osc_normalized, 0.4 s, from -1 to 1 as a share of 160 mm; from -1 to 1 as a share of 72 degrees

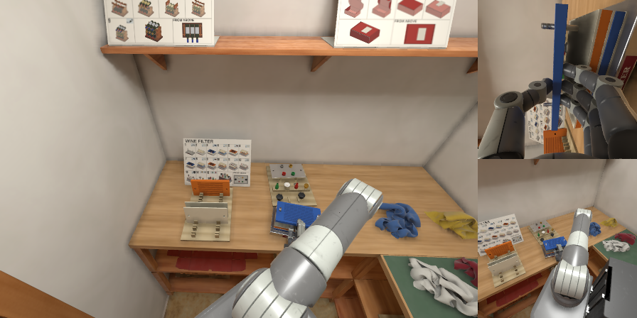R 273 -422 973, 67 -73 -15, -10 11 -99, 9, tips 0 -18 176, 30 15 178, 0 15 178, -30 15 178. Base. Head -35 41. Camera 9 108 1853, 62 -43 -66, -57 -82 0

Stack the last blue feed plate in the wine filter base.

[-0.035, 0.043, -0.058, 0.096, 0.086, -0.001, 0.78, 0.000, -0.053, 0.015, 0.000, 0.038, 0.009, 0.000, 0.038, 0.008, 0.000, 0.038, 0.009, 0.000, 0.000, 0.000, 0.000, 0.000]
